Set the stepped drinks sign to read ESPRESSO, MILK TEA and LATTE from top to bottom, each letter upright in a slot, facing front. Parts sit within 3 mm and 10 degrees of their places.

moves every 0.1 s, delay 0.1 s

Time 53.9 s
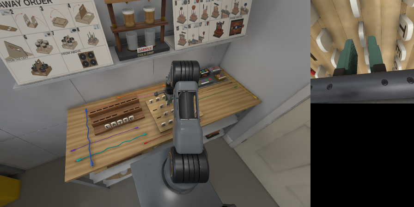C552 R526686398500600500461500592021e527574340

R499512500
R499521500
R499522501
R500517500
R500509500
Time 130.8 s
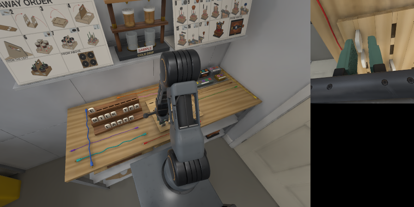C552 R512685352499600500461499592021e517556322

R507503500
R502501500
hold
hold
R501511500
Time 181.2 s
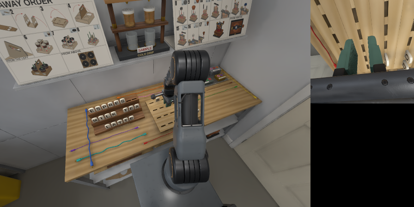C552 R524672379499600501461499592021e526557325

R552516494
R553516495
R552517495499500499500
R546515495
R540513496
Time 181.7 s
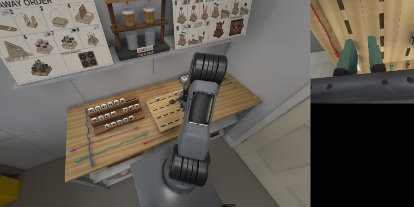C552 R553681376499600500461499592021e541562328

R528509497
R517506499
R507503500
R502501500
hold
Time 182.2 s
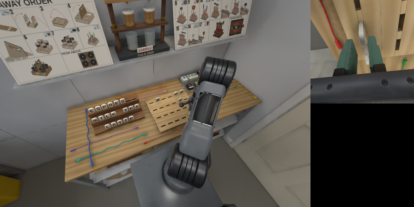C552 R567686374500600500461500592021e549566330

hold
R499511500
R499522501
R499523501
R499517500
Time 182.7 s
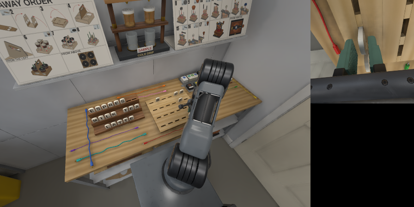C552 R566692374500600500461500592021e550569332

R500509500
hold
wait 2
R500500500500500500479
hold
hold
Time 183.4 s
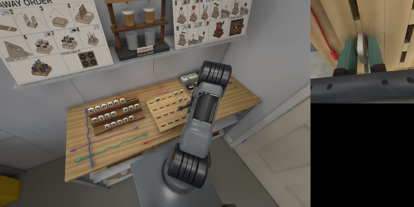C552 R566695374500600500461500592021e551573334

hold
hold
hold
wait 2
R500496500
R499490500
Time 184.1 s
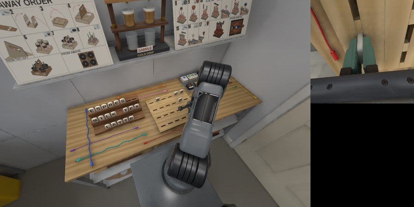C552 R566695374500600500461500592007e551573334

R498483500
R496477500
R487474501
R477473503
R464477505
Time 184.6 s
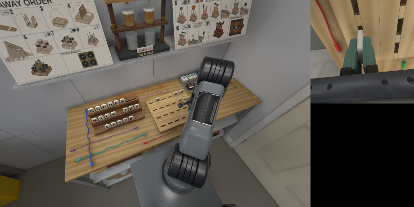C552 R562684375500600500461500592007e545563329

R455482506501500501500
R450485506
R448486507501500501500
R446487507
R447488506501500501500
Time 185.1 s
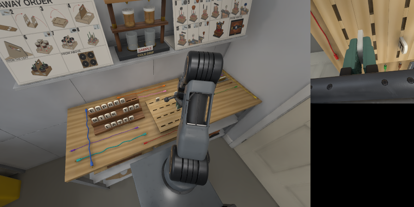C552 R539675378500600502461498592007e533558326

R447489507
R447490507
R446491507501500501500
R445492507
R445493507501500501500
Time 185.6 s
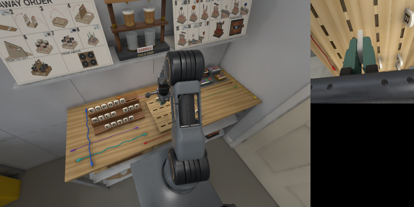C552 R510669381499600503461497592007e519556324

R446495507
R446497507501500501500
R446498507
R446499507501500501500
R446500507
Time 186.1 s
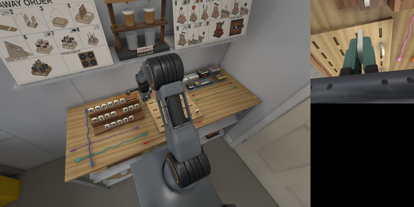C552 R480667385499600505461495592007e505561325

R451501506501500501500
R459502505
R471501504
R483501502
R493500501
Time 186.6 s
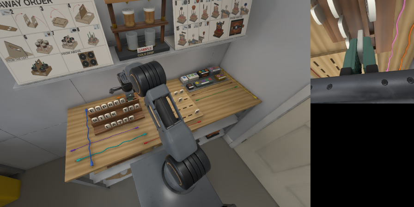C552 R456667388498600506461494592007e494569327

hold
hold
R499502504
R497504508
R497506508
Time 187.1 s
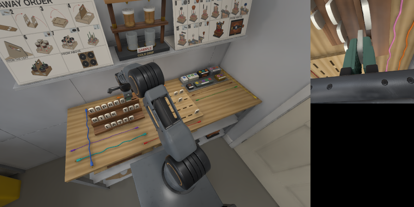C552 R453667389497600506461493592007e493571327

R498505506
R499507503
R500509501499500500500
R500510500498500499500
R500508501498500499500
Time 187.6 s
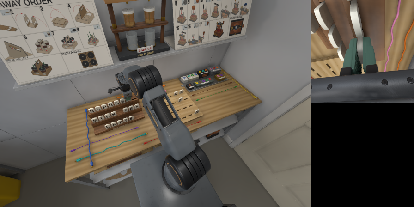C552 R452671392498600505461494592007e491575330

R500505500
R500502500
hold
hold
R500501500500500500514
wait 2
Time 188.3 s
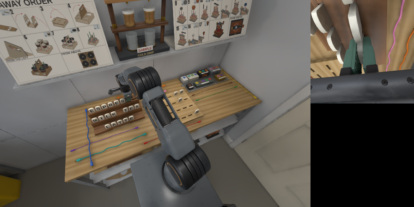C552 R452673392499600504461496592007e491577331

hold
R500500500
hold
hold
hold
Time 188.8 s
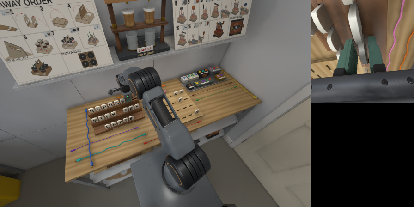C552 R452674392499600503461496592021e491577331

hold
hold
hold
R500496500502500501500
R501492500505500502500
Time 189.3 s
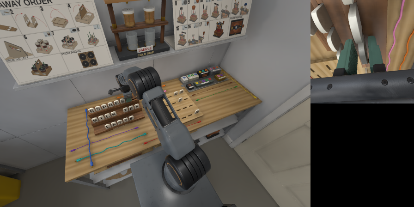C552 R452674392499600503461496592021e491577331

R505487501507500503500
R510484504508500503500
R521485508506500502500
R531489512
R539496515
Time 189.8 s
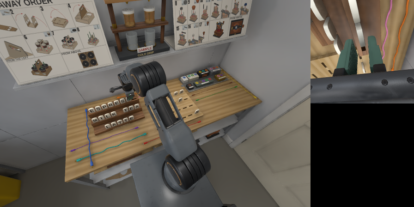C552 R457667394494599515462484591021e496569327

R545501517498500500500
R548504518497500499500
R548506518497500499500
R547507518497500498500
R547508517496500497500
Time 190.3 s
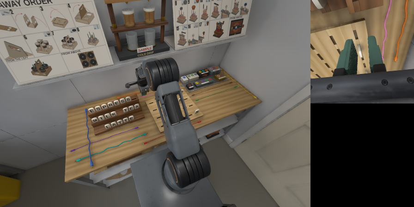C552 R481667403494599512462487591021e507568332

R547510517494500497500
R547511517492500497500
R546512518495500498500
R546513517
R546514516500500499500
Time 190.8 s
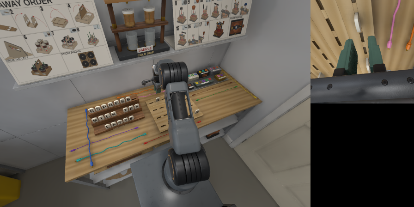C552 R510674413499600501461499592021e520580342

R545515517
R545516517
R545517516500500500500
R540515514
R533513513500500499500
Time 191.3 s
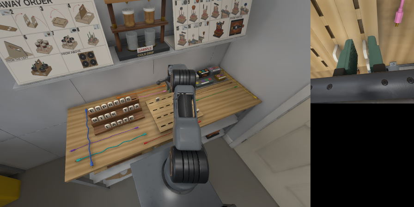C552 R535682422499600500461499592021e532594348

R524509509
R514506505
R506502503500500500500
R502501501
R500500500
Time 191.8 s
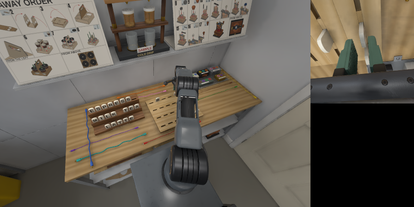C552 R544686426500600500461500592021e536601350

hold
hold
hold
R500511501
R500522501
R500523500
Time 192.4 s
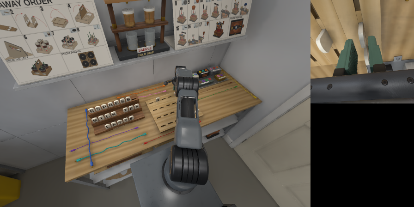C552 R544689426500600500461500592021e536605350

R500517500
R500509500
hold
hold
R500500500
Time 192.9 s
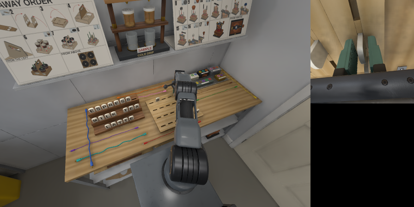C552 R544695426500600500461500592021e536608351

R500500500500500500479
R500500500
hold
hold
hold
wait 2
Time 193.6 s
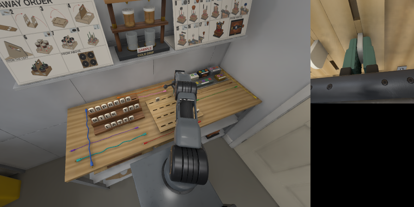C552 R544695426500600500461500592007e536608351

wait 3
R500496500
R500491500
R499483500
R496477498
R488473495
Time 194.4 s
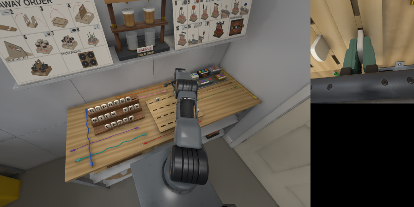C552 R544689426500600500461500592007e536602350

R479473491
R468477487501500500500
R459480483501500501500
R454483481501500501500
R453485480501500501500
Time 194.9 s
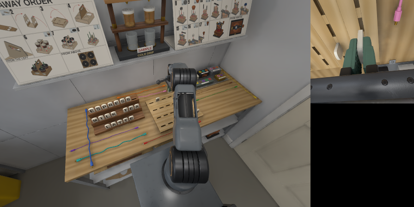C552 R528677419499600502461498592007e529587346

R451486480501500501500
R451487480501500501500
R451489480
R452490480501500501500
R452492480
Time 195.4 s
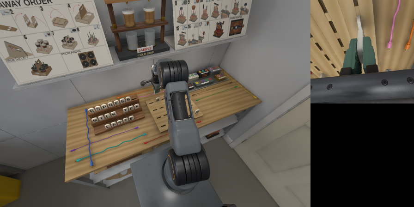C552 R501670408498600504461496592007e516574338

R451493479501500501500
R450495479502500501500
R451496480
R456497482
R462499484501500501500
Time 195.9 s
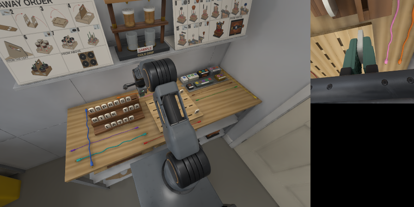C552 R474667397497600507461493592007e504568331

R473499489
R484499494
R493500497
hold
hold
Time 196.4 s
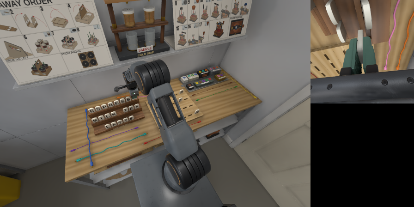C552 R463667392497600508461491592007e498568328

hold
hold
R499502505
R497505508
R497506508499500500500
R498505505499500499500
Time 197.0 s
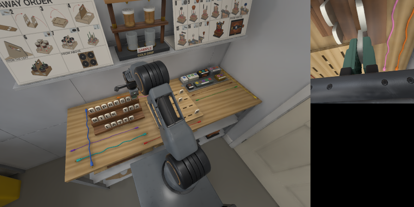C552 R462669395497600507461492592007e497571330

R499507503498500499500
R499509501498500499500
R499510501498500499500
R500509500498500499500
R500505500
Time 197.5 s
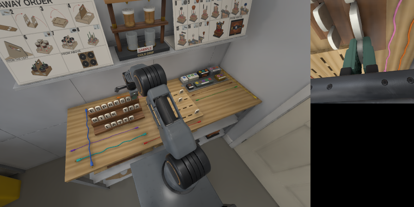C552 R462673396499600503461496592007e496576333

hold
R500501500
hold
R500501500500500500514
hold
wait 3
